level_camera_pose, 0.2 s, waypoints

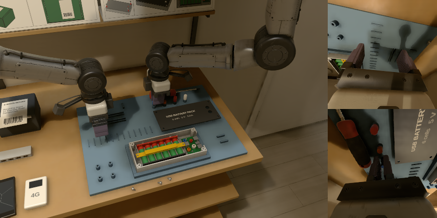R 5 637 710, -1 100 0, 32 0 -95, 10. L -172 608 567, 0 100 0, -32 0 95, 82. Base. Camera 688, 3 69 72, 100 -4 0
R501659427499600500532500405010 L457652392500600500468500595082 B500500500

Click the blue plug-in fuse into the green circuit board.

R502654427500600500532500405000 B499499500
